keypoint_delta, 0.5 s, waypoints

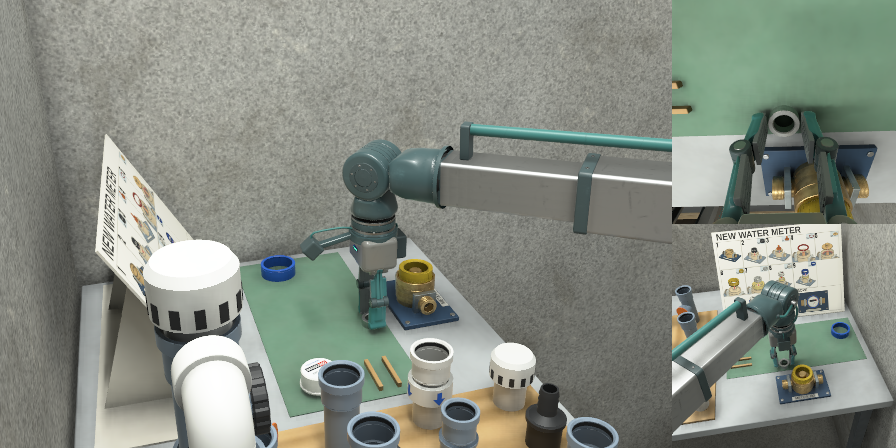R 46 572 930, -1 100 0, -29 0 96, 34. Camera 594, -1 42 91, 100 1 0

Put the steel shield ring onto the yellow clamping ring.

R500482500498500507502500493
